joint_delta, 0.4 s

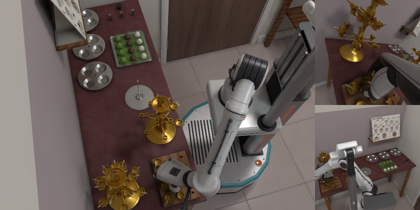R joints -62 27 105 -66 73 111, 445 411 42, 9 5 -99, 77 -64 4, 21, tips 21 37 177, 22 97 178, 9 61 105, -14 57 94, -31 55 84. Torso joints 453. Base. Camera 497 717 1358, -3 -47 -88, -100 7 0

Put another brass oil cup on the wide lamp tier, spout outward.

R500500500500500501489t500506500i499492500m500500500r500500500l500500500
